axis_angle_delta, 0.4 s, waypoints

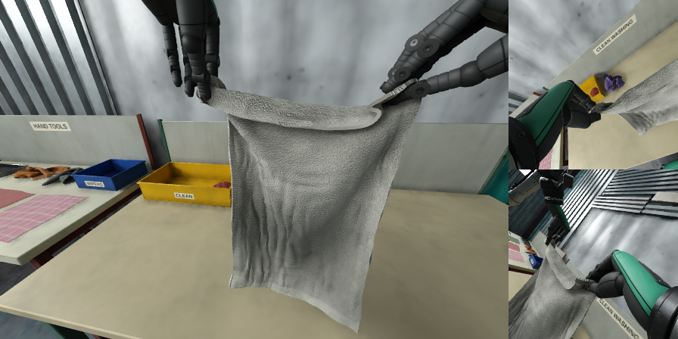R 402 -121 1321, 48 62 -62, 39 49 78, 0, tips 15 36 126, 22 51 126, 4 48 126, -12 47 122, -28 49 109. L 403 118 1323, 9 0 -100, -100 0 -9, 0, tips 15 -38 125, 19 -53 126, 4 -49 126, -12 -47 122, -28 -49 109. Base. Head 9 17. Camera 155 14 1319, 90 14 -42, 15 -99 -2

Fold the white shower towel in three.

right position: -0.1 0.0 -3.7; rotation: 0.53 -0.79 0.30 0.6; thumb: 0.2 2.7 -1.0; index: -0.2 -1.4 -0.5; middle: 0.1 -0.6 -0.3; ring: 0.0 0.0 0.0; little: 0.0 0.1 0.0
left position: -0.2 0.1 -3.7; rotation: 0.44 -0.84 -0.30 0.1; gripper: 0.0; thumb: 0.3 -2.5 -1.0; index: 0.1 1.7 -0.7; middle: 0.1 0.7 -0.4; ring: 0.0 0.0 0.0; little: 0.0 0.0 0.0
base: 0.0 0.0 0.0
head: 0.1 0.0
